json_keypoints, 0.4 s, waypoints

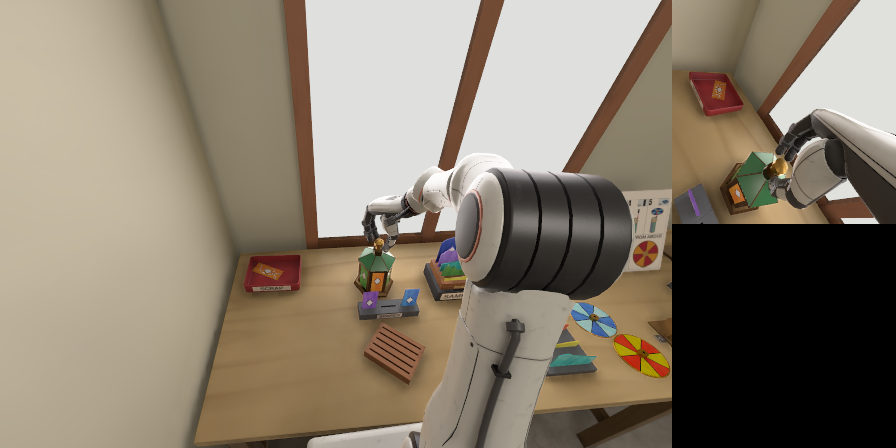R 647 -64 212, 1 -1 -100, 90 43 0, 40, tips 21 36 177, 34 97 178, 9 97 178, -14 57 94, -30 55 84. Base. Camera 26 146 819, 76 -9 -64, -12 -99 0
{"arm": {"points": [645.8, -63.5, 331.7, 619.7, -77.0, 211.6, 673.9, -51.4, 211.9], "thumb": [21.4, 35.8, 176.6], "index": [34.0, 97.1, 178.0], "middle": [9.0, 97.1, 178.0], "ring": [-13.8, 57.2, 93.9], "little": [-30.3, 55.3, 84.4]}, "base": [0.0, 0.0, 0.000]}

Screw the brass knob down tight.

{"arm": {"points": [647.7, -65.2, 331.9, 635.2, -91.5, 211.7, 661.7, -37.9, 212.1], "thumb": [21.1, 36.4, 176.4], "middle": [9.0, 97.5, 178.1], "ring": [-13.9, 57.3, 93.2], "little": [-30.0, 55.4, 84.2]}, "base": [-0.1, 0.0, 0.000]}
